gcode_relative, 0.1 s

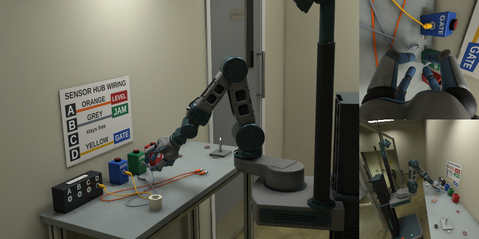R 604 -116 80, 69 -26 -68, 19 -83 52, 34, tips 0 -26 158, 26 0 158, 0 26 157, -26 0 157. Base. Camera 35 1632 683, 24 -94 -22, -97 -24 -4

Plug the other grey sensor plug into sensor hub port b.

G91 G1 X2.8 Y0.4 Z-2.2 A0.0 B0.0 C0.0 S33.9
